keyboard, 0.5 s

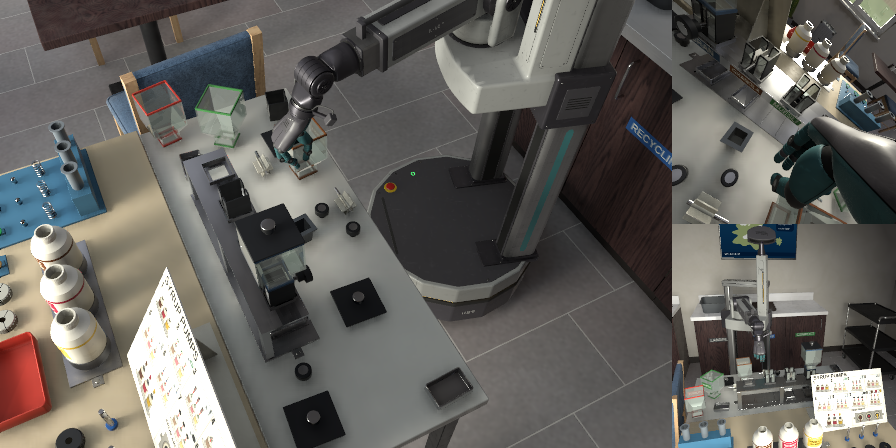R -95 1125 1037, 25 96 10, -87 27 -41, 12, tips 15 34 122, 23 61 122, 6 61 123, -8 31 78, -19 32 70. Base. Camera 1322, -1 80 60, 100 1 0

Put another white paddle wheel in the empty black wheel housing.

> d80 f96 w3 i5 q3 l10
